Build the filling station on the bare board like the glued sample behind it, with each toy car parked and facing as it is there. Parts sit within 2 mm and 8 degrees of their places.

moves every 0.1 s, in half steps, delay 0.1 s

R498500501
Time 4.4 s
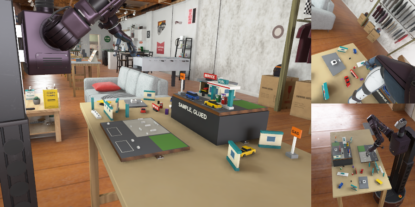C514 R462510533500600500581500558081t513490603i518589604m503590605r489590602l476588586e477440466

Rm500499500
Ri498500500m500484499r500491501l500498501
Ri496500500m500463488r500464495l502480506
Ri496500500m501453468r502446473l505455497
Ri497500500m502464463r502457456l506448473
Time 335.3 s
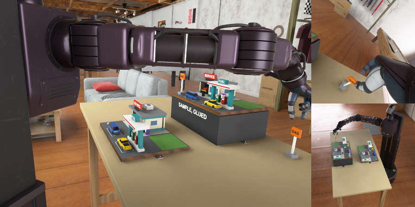C514 R614549418500600500598500519013t513522604i513558605m506536562r491533556l482533550e545501364

hold
hold
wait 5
R497524499501502502500
R497546499
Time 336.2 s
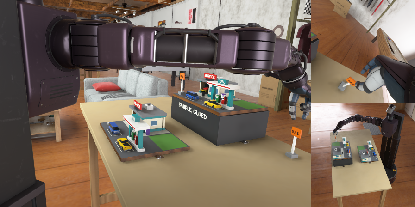C514 R615549418500600500598500519013t513522604i513558605m506536562r491533556l482533550e545501364

R497556499
R497546499
R497532499
R497522499
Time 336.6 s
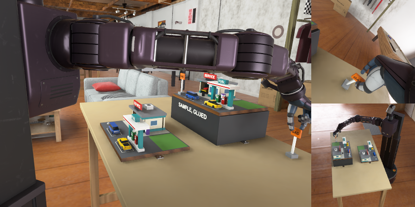C514 R615559418499600500598501518013t513522604i513558605m506536562r491533556l482533550e545503366

R497512499
hold
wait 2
Rt500504500i500495500
hold
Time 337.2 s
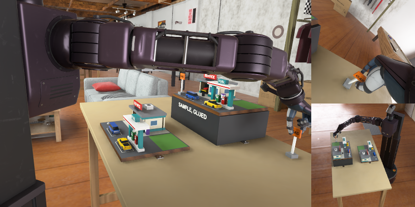C514 R615562418499600500598501518013t513522604i513558605m506536562r491533556l482533550e545504366

Ri500495500
Rt500503501i500495500
Ri500495500
Rt500504500i501494500
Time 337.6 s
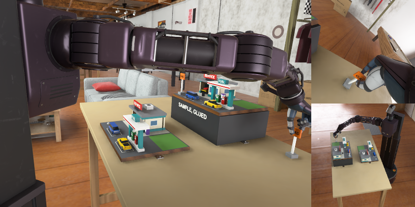C514 R615562418499600500598501518006t513526604i513552606m506536562r491533556l482533550e545504366

Rt500506500i501494500
Rt500506500i501494500
R497500502t499505500i500495499
Rt500503498
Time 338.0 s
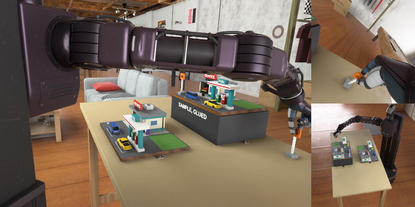C514 R615562418500600500598500518000t513530605i514546606m506536562r491533556l482533550e545504366

Rt501508496i502491496m500500498r500500498l501500498
R497500499i502491496m500500497
R497488499t501510497i501491497r500500497
R497468499i501491497m500500497l500500498
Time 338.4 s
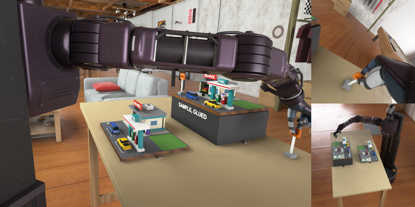C514 R615562418499600500598501518000t513531604i515545605m506536561r491533554l482533548e545504366

R496444500502498499500m500500497r500500498
R491424500502496499500r500500498l500500498
R481406504500488500500m500500497r500500498l501501498
R466392510500480500500
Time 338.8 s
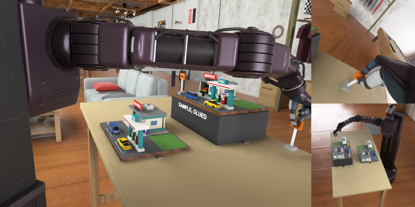C514 R614553418500600501598500519000t512531604i514545606m506536557r492533552l482533546e545502364

R446392519500470500500m500500498r500500498l500501498
R428402523500460500500
R415424528500452500500
R408448532500448500500t502508498m500501499r500501499l500501499
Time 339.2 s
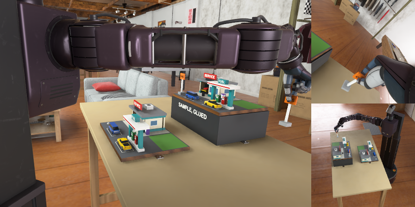C514 R606533421500600501593500536000t512531604i514545606m506536555r492533550l482534544e544498358

R402468535498446501500
R398482535498444501500
R399492537500442500500
R399498537501442502500t502509497r500501499
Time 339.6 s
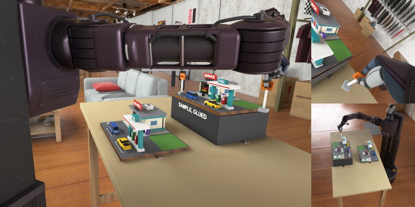C514 R588526428501600500575500566000t513531605i514545606m506537554r492534549l482535543e543498353

R399502537499444503500
R398502535499444503500
R396502536500442500500
R397502538500442500500
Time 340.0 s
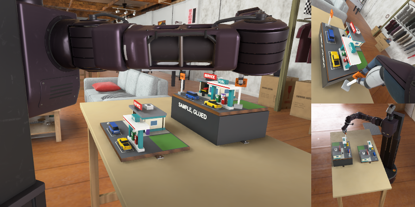C514 R569525434501600500546500589000t513531605i514545606m506537554r492535548l482535543e542498351

R399502537501442502500
R399502537499442503500
R398500535499442503500
R397500538498444501500
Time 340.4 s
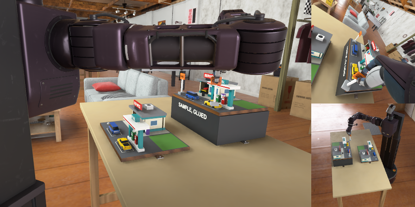C514 R550525441501600500509500600000t513531605i514545606m506537554r492535548l482535543e543498354

R399500537500444500500
R400500534500444500500
R400500534501444502500
R400500534499444503500
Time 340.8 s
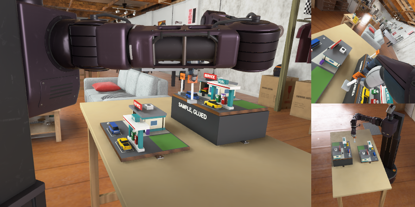C514 R531526448501600500472500596000t513531605i514545606m506537554r492535548l482535543e545498363

R401500536498444501500
R401500536500444500500e496468569
R400500534500444500500
R401498533500444500500
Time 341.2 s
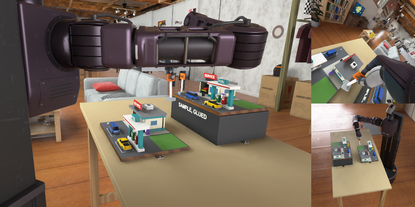C514 R512526455501600500438501579000t513531605i514545606m506537554r492535548l482535543e545496377

R401500533500444500500
R401500536500444500500
R400500534500444500500
R399500532500444500500e461494598
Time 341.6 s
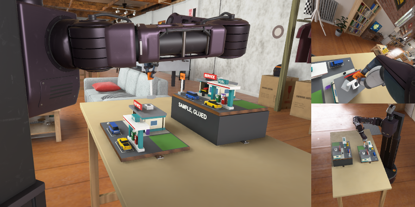C514 R494526462501600500414501550000t513531605i514545606m506537554r492535548l482535543e542493394

R399504532501444502500e455494595
R401510533500446500500e447488592
R405520531500446500500e439484590
R409532531500444500500e432492587
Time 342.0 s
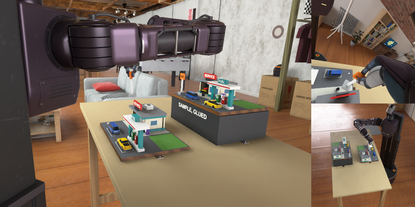C514 R475527468501600500401501515000t513531605i514545606m506537554r492535548l482535543e533492413

R415550528500446500500e427502583
R424568525500448500500e429516573
R440582520502454499500e435522560
R460590514503466501500e450528545
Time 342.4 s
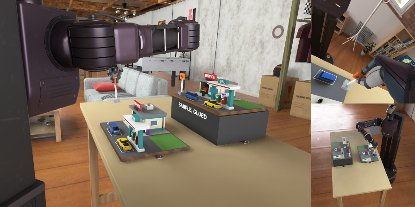C514 R459536474501600500402501479000t513531605i514545606m506537554r492535548l482535543e519492430

R476580507503480501500e469532527
R488560502500490500500e485528511
R495538499
R497520499
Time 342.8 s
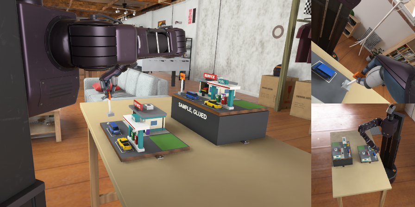C514 R453551477500600500407501462000t513531605i514545606m506537554r492535548l482535543e512498436

R497510499502500499500
R497506499
R496504498
R499504498
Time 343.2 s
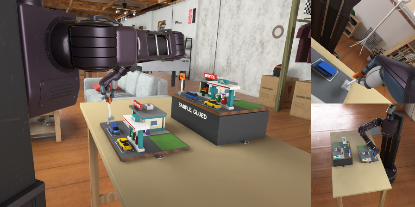C514 R453554477501600501408501462000t513531605i514545606m506537554r492535548l482535543e512499436

hold
hold
R497500499
hold
hold
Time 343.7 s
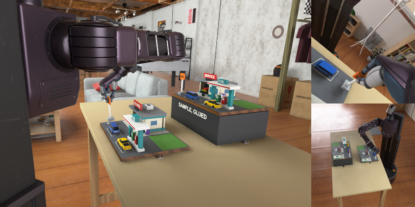C514 R453555477501600501408501462000t513531605i514545606m506537554r492535548l482535543e512500436

hold
R496500498499504503500
R494504494498510508500
R495506491496514514500
R496508493497512511500
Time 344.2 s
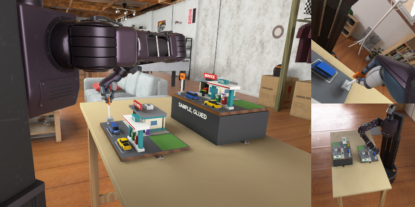C514 R453556476498600500406498466000t513531605i514545606m506537554r492535548l482535543e513501436

R498508497
R496510498
R497512499
R497512499
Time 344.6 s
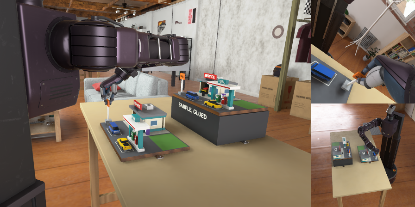C514 R453557476494600499405494469000t513531605i514545606m506537554r492535548l482535543e515503434

R497512499
R497498499
hold
R497494499
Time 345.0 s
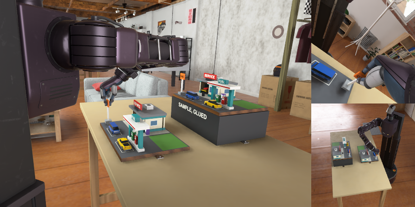C514 R453558476494600499405494469000t513531604i514545606m506537554r492535548l482535543e515504434

hold
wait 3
R497496499
R498496497498500501500
R500496496500498504500
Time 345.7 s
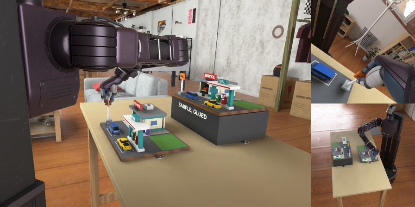C514 R453558476494600499405494469000t513531604i514545606m506537554r492535548l482535543e515504434

R504498495501498506500
hold
R501500497
R497502499
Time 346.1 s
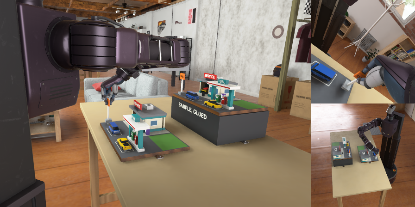C514 R453557475491600499406491469000t513531604i514545606m506537554r492535548l482535543e516505433

R497504499
R497506499
R497506499
R497506499
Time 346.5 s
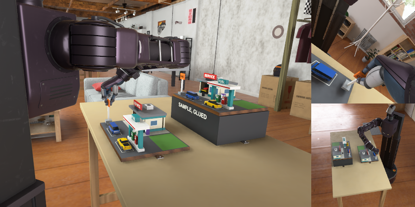C514 R453558475491600499406491468000t513531604i514545606m506537554r492535548l482535543e516505433

R497506499
R497506499
hold
hold
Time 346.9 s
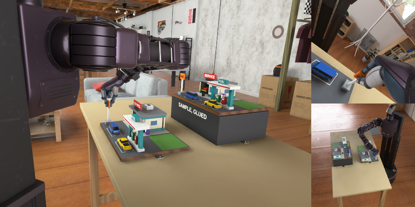C514 R453559475491600499406491468000t513531604i514545606m506537554r492535548l482535543e516506433

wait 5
R496502498
hold
hold
hold
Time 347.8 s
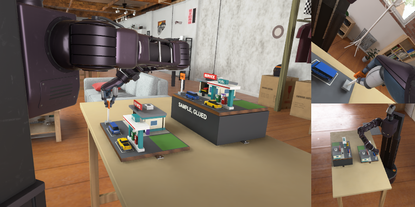C514 R453560475491600499406491469000t513531604i514545606m506537554r492535548l482535543e516506433

hold
hold
R499502498
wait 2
Rt502508498r500501500
Rt501504499i500495499
Rt500499500i500501500r500499500
Rt500497500i500502500r500499500
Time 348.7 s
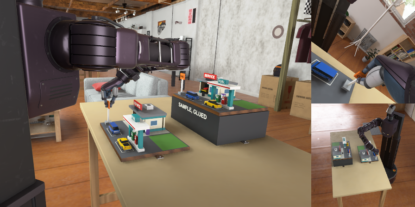C514 R453560475491600499406491469000t513531605i514546606m506537554r492536548l482535543e516506433

Rt500495500i500504500
Rt500494500i499512500m500500502r500500502l500499502
Ri498514499m500500505l500498503
Rt500499500i499506498m500499506r500499505l501497503
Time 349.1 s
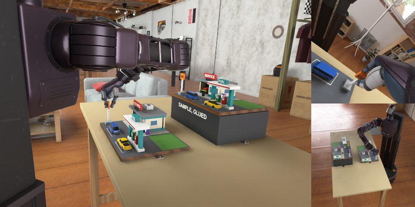C514 R453560475491600499406491469006t513525605i513551607m506537555r492535549l482535544e516507433

Ri500500499r500499503l501498503
Ri500497500m500499503
Rm500500502r500500502
R497488499l500500501
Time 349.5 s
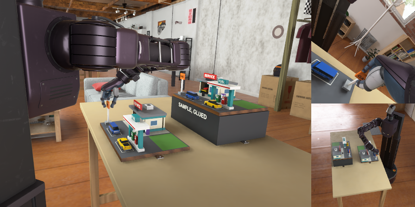C514 R453560475491600499406491469007t513525605i513554605m506536561r492534552l482532548e516507433

R497474499m500501501l500500501
R497462499r500500502l500500501
R496458498
R498450497l500500501e506468499
